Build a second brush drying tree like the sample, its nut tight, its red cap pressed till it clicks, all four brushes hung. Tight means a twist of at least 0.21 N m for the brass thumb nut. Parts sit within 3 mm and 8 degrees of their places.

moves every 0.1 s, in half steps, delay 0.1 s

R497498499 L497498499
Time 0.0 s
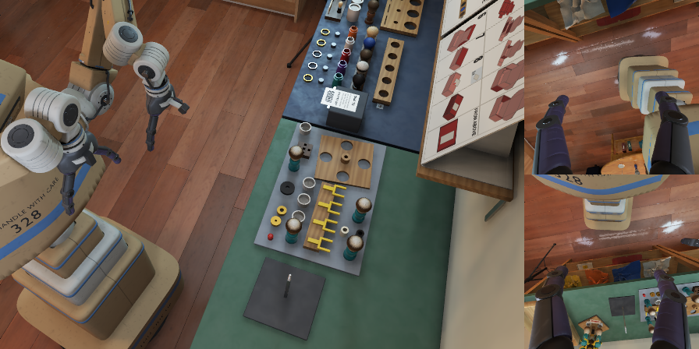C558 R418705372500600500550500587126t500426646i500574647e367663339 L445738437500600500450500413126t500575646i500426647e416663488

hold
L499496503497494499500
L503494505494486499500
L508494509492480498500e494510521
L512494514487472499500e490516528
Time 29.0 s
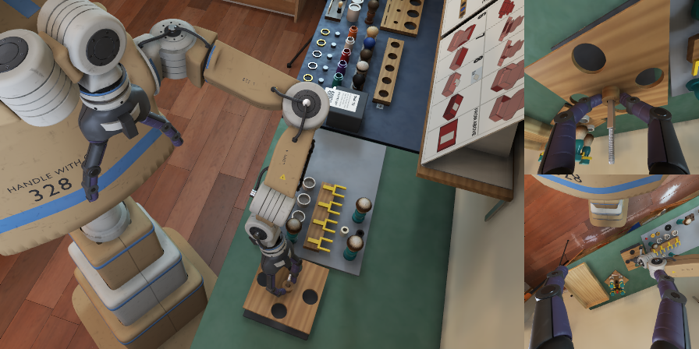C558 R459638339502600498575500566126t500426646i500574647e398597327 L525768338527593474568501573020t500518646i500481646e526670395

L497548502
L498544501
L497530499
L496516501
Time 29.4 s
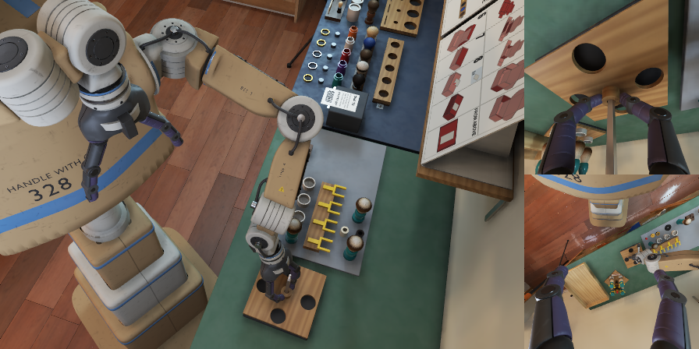C558 R459638339502600498575500566126t500426646i500574647e398597327 L525779338527593474568501573020t500518646i500481646e524677394

L496504501
hold
hold
R496508498502516499500 Lt500490497i500515495
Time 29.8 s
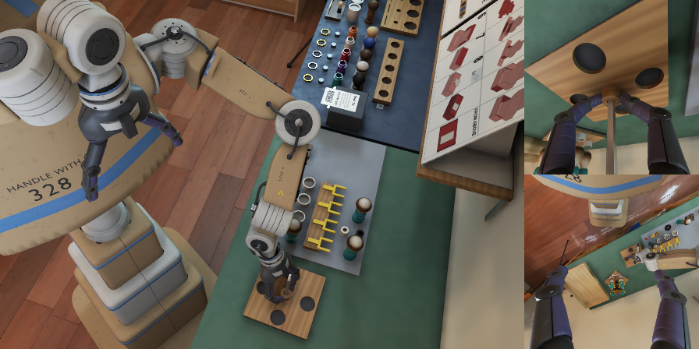C558 R459638339502600498575500566126t500426646i500574647e398597327 L525780338527593474568501573020t500518646i500481646e524678394

R495518496502532499500e498500501 L497496499t500497499i500505499
R494526494502548496500e489494509 Lt500501500i500499500
R494532492502560496500e480486520 L498492501t500503500i500497500
R494536492505566497500 L498482501t500504500i500495500
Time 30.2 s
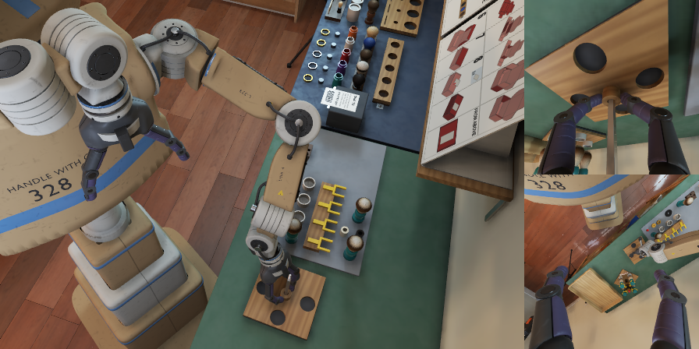C558 R459644338503600499593498536126t500426646i500574647e394595330 L525780338527593474568501573024t500520646i500479646e524678395

R494536492504568495500 L498468501t500515500i500486500
R496536491504570495500 L497442499t500513500i500489500
R496536491505570497500 L498418501t500508500e515446504
R496536491505568497500e486494507 L498402501e514436503
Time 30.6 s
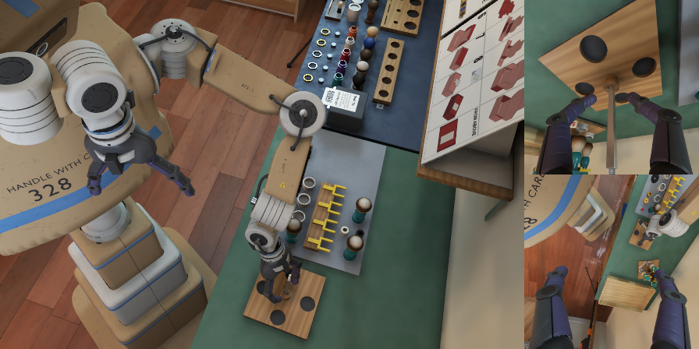C558 R460654336505600500597495477126t500426646i500574647e391592335 L525766338527592473568501573049t500533646i500468646e527670396

R496536491505568497500e486494500 L498394501e512434507
R494536492505568497500e492496491 L499390506502502499500e511432512
R494538492505568497500e496496483 L502394518502504499500i500500501e511434524
R494538492505566497500e501500473 L508418545502508499500
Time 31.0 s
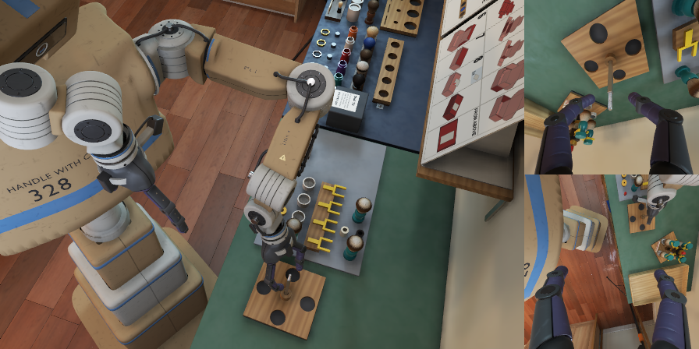C558 R459661334507600502577496436126t500426646i500574647e388591333 L525746340527592472570501572050t500533646i500467646e530656400

R496538493506568498500e506504465 L517440573500512500500
R496536493506570498500e511508459 L521478594500514500500
R497536492506568498500e515512454 L522510603502516499500
R496536491506568498500e519516449 L519528600502518499500
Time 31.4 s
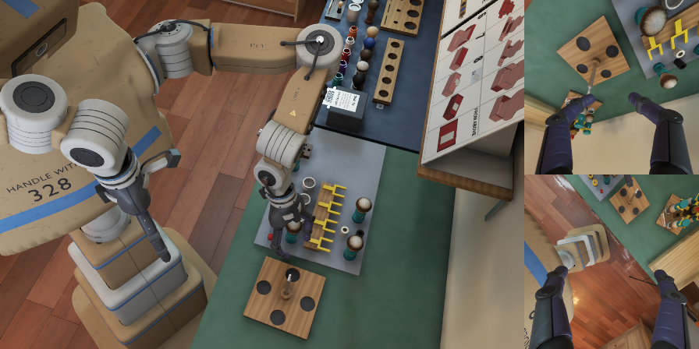C558 R460670332509600503534500406126t500426646i500574647e390592324 L530740359524592469577501564050t500533646i500467647e534653424

R495536489506568498500 L516532597500518500500
R493538490509568499500 L514532601499518498500
R494538492509566499500 L513534599499516498500
R494538492509570499500 L512548595499514498500
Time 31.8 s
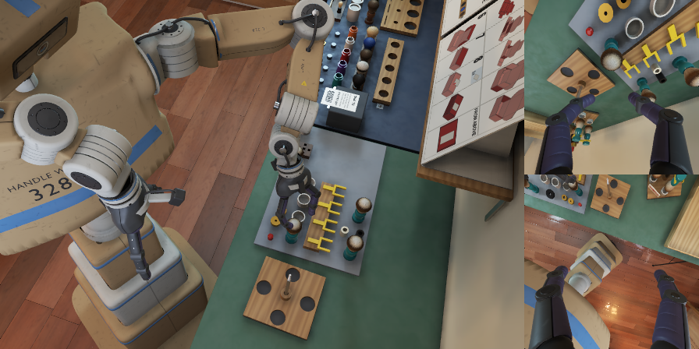C558 R459679330511599504483506402126t500426646i500574647e393596314 L533748380521592466584501554050t500533646i500467647e528659452

R496538491510570501500 L509562583499514498500
R496538491510568501500 L506572560499510498500
R497538488510568501500 L504578538499506498500
R495536489510568501500 L499564517499504498500
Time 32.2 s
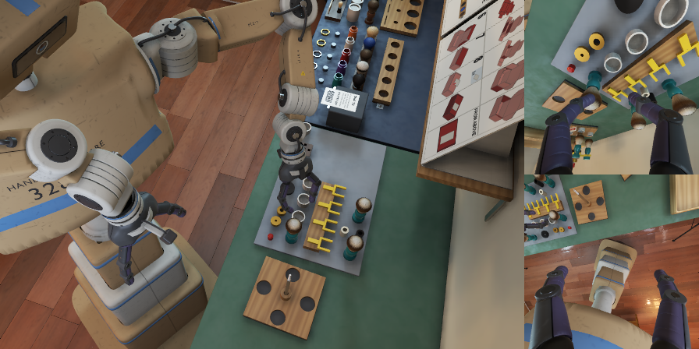C558 R459688328513599506436513424126t500426646i500574647e397601306 L535764394519591464588500547050t500533646i500467647e523663462

R494536492510568501500 L496544505
R496538493511568502500 L496522501
R497538492511568502500
R496538491511568502500 L496498501
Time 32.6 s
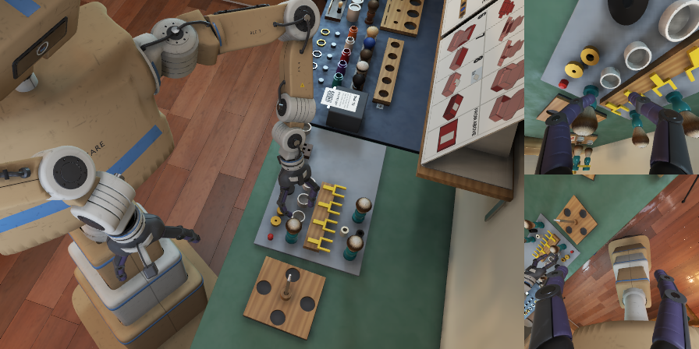C558 R460697326514599507407516468126t500426646i500574647e400608299 L535770395519591464589500547050t500533646i500467647e524665460

R494536492511568502500e513528480
R496536493511568502500
R496538493513568501500
R496538491513568501500
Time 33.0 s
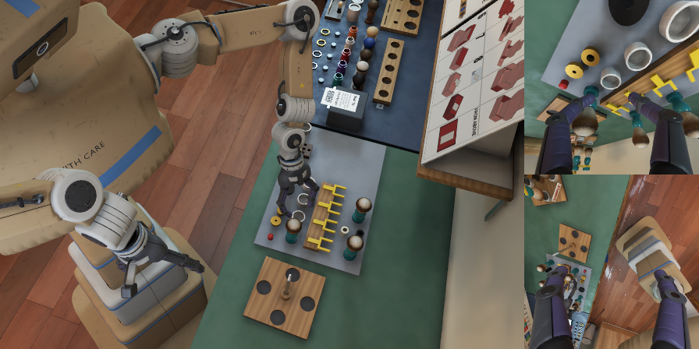C558 R459706324516598508403514520126t500426646i500574647e402615294 L535771395519591464588500547050t500533646i500467647e524665460

R496536491514568503500
R497538492514568503500
R496536491514566503500
R494536492514564503500e508532483
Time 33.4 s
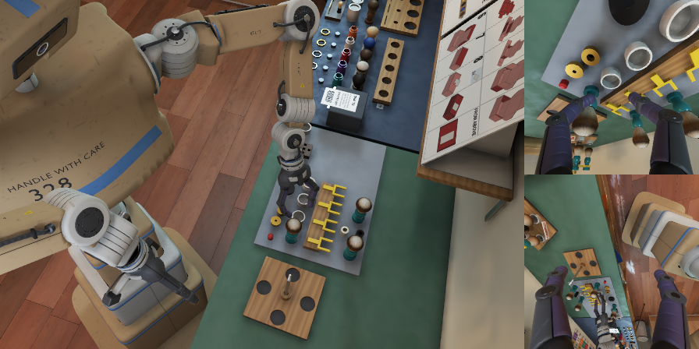C558 R459716322518598510430506571126t500426646i500574647e404623288 L535771395519591464589500547050t500533646i500467647e524665460

R496532493511558502500
R497524495508546502500
R497514495506530501500
R496506498503514501500
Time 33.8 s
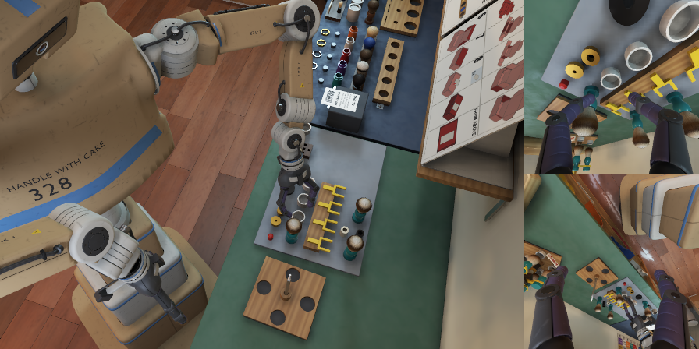C558 R459721321520598510454500589126t500426646i500574647e405628285 L535771395519591464589500547050t500533646i500467647e524665459

hold
R496498501500500500500
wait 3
R496496501
R496494501
hold
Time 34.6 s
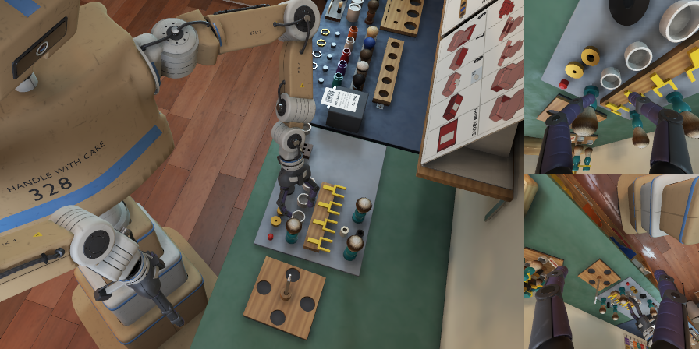C558 R459721321519598510455500589126t500426646i500574647e405628285 L535771395519591464589500547050t500533646i500467647e524665459

hold
R496498501
hold
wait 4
L497512499
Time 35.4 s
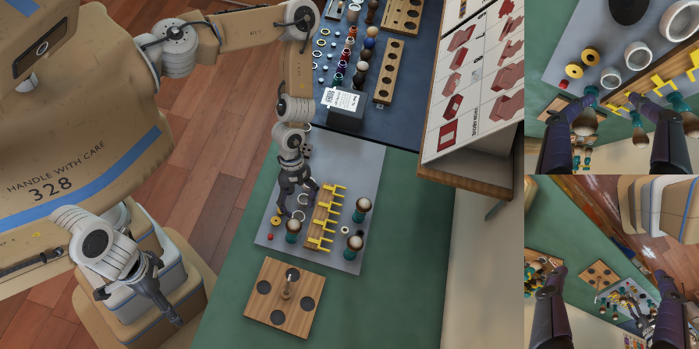C558 R459721321519598510455500589126t500426646i500574647e405628285 L535771395519591464589500547050t500533646i500467647e524665459

L497528499e504522485
L499532498
L497530499
L496524501
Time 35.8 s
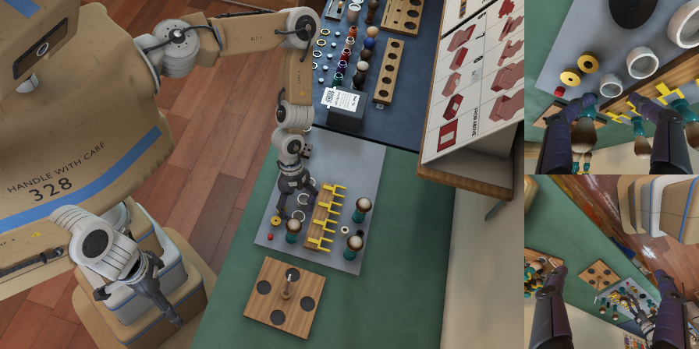C558 R459721321519598510455500589126t500426646i500574647e405628285 L535778394519591464589500547050t500533646i500467647e525670456

L496518501
L497508499
hold
hold
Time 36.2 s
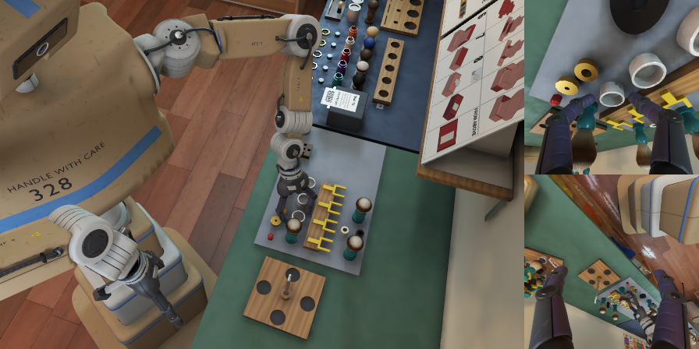C558 R459721321519598510455500589126t500426646i500574647e405628285 L535781394519591464589500546050t500533646i500467647e526671454

Lt500495500i500506500
hold
Lt500495500i500506500
Lt500495500i500506500
Lt500495500i500506500
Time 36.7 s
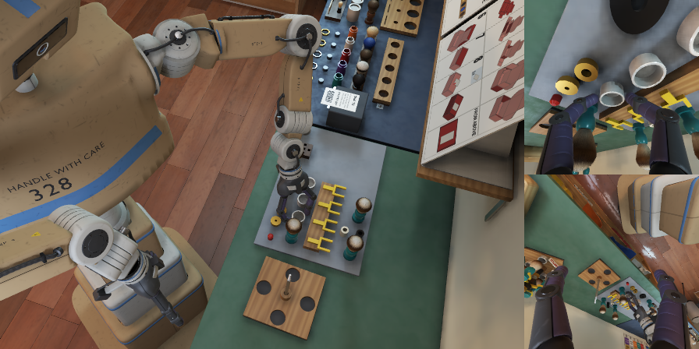C558 R459721321519598510455500589126t500426646i500574647e405628285 L535781394519591464589500547037t500527646i500474647e526671454

Lt500495500i500506500
Lt500498499i500504499
Lt500495498i500509497
Lt500491497i500514495
hold
Lt500490497i500513496
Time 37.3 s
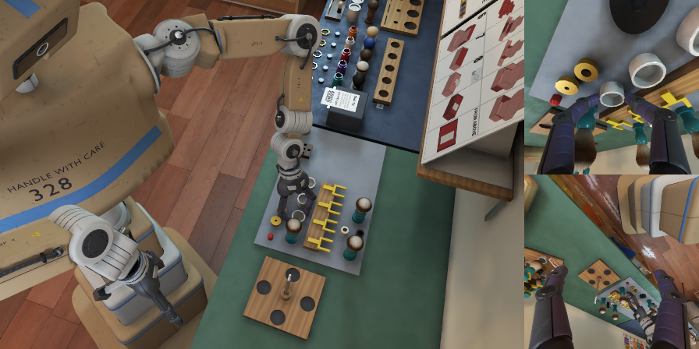C558 R459721321519598510455500589126t500426646i500574647e405628285 L535781394519591464589500547032t500525646i500477647e526671454

hold
hold
L498474501
L498450501
L497424499
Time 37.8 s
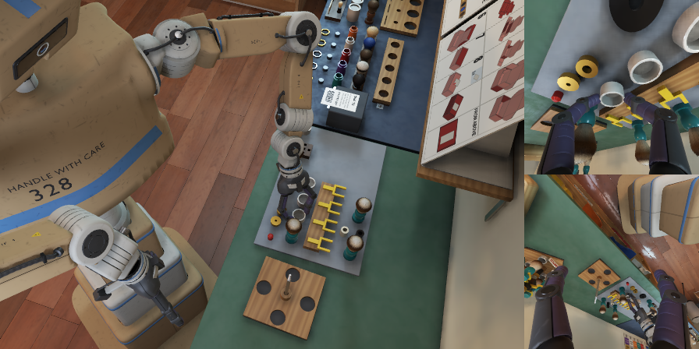C558 R459721321519598510455500589126t500426646i500574647e405628285 L535776394519591464588500547032t500525646i500477647e525669457

L497406499
L497396492501504502500
L498398479502508503500
L502420453503518505500
